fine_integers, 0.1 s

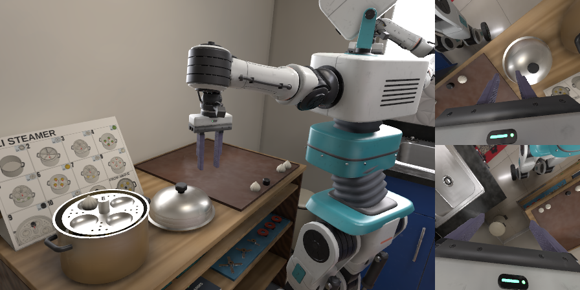R 300 -350 396, 0 0 -100, 34 94 0, 128. L 276 391 163, 0 1 -100, 7 100 1, 46. Base. Camera -519 868 558, 80 -51 -33, -52 -85 5
29958,-35050,39612,-5396,-30934,8,12800,27588,39073,16321,-1069,-31376,-144,4586,0,0,0

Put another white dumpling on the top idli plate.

29977,-35034,39590,-5397,-30931,-1,12800,28222,32976,14659,-3115,-31242,65,4586,-1,5,2
